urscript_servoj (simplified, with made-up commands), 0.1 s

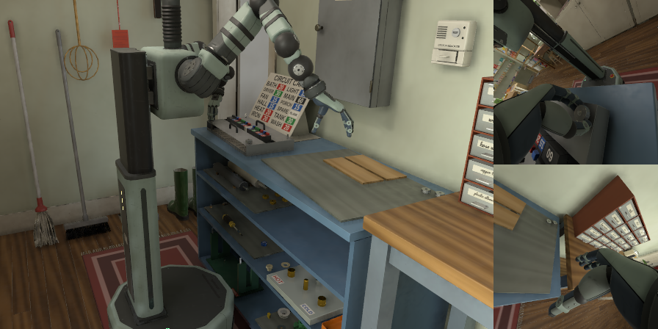R joints 141 5 -78 121 -50 3 -4, 343 -538 248, 0 0 -100, 77 -64 0, 81, tips 13 -10 103, 18 89 104, 3 90 105, -11 90 102. L joints 104 41 17 53 71 -77 136, 389 456 67, -2 0 -100, 62 78 -1, 28, tips 13 -19 104, 20 -60 106, 5 -59 105, -8 -34 55. Torso joints 753. Base. Camera -420 -1484 566, 43 84 -33, 89 -46 1
right: servoj([2.4542, 0.0892, -1.3619, 2.1058, -0.8657, 0.0502, -0.0631])
right: rq_move(0)
right: set_thumb([0.013, -0.010, 0.103])
right: set_index([0.018, 0.089, 0.104])
right: set_middle([0.003, 0.090, 0.105])
right: set_ring([-0.011, 0.090, 0.102])
left: servoj([1.8124, 0.7195, 0.2897, 0.9241, 1.2416, -1.3482, 2.3761])
left: rq_move(166)
left: set_thumb([0.013, -0.019, 0.104])
left: set_index([0.020, -0.060, 0.106])
left: set_middle([0.005, -0.059, 0.105])
left: set_ring([-0.008, -0.034, 0.055])
set_torso([0.753])
set_base([0.000, 0.000, 0.0000])

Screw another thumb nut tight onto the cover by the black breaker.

right: servoj([2.4538, 0.0897, -1.3614, 2.1050, -0.8655, 0.0502, -0.0622])
left: servoj([1.8112, 0.7155, 0.2837, 0.9228, 1.2376, -1.3525, 2.3735])
left: rq_move(195)
left: set_thumb([0.013, -0.023, 0.104])
left: set_index([0.020, -0.053, 0.106])
left: set_middle([0.005, -0.054, 0.105])
left: set_ring([-0.008, -0.034, 0.054])
set_base([0.000, 0.000, -0.0002])
